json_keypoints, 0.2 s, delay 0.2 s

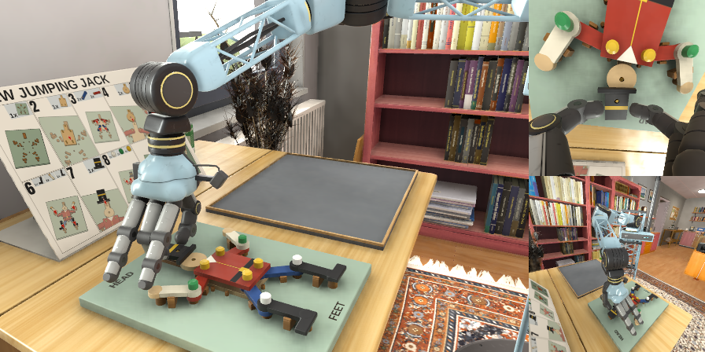R 913 -85 44, 4 6 -100, 57 82 8, 38, tips 0 -32 158, 30 125 157, 0 29 160, -30 125 157. Base. Camera 931 579 421, -25 -90 -35, -96 28 -1
{"arm": {"points": [907.3, -92.1, 163.9, 896.3, -108.5, 42.1, 929.1, -60.8, 46.5], "thumb": [0.0, -32.0, 157.8], "index": [30.3, 124.9, 156.7], "middle": [0.0, 29.4, 160.2], "ring": [-30.3, 124.8, 156.9]}, "base": [0.0, 0.0, 0.000]}

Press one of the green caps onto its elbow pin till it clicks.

{"arm": {"points": [907.2, -92.1, 164.1, 899.9, -103.2, 42.8, 925.5, -66.0, 46.2], "thumb": [0.0, -26.9, 157.8], "index": [30.3, 124.3, 157.0], "middle": [0.0, 21.6, 160.2], "ring": [-30.3, 124.3, 157.4]}}
